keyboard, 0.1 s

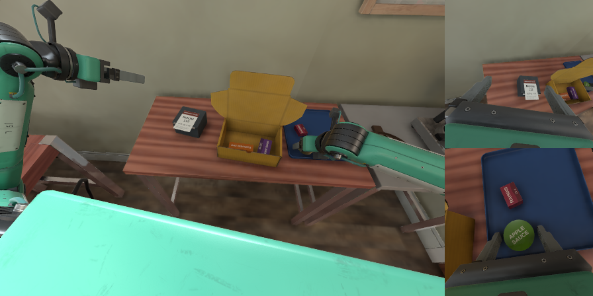R 311 515 370, 4 85 52, 100 0 -6, 75. L -268 268 435, 44 61 66, 88 -12 -47, 110. Base. Camera 533, 0 81 58, 100 0 0

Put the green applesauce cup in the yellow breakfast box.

R> x5
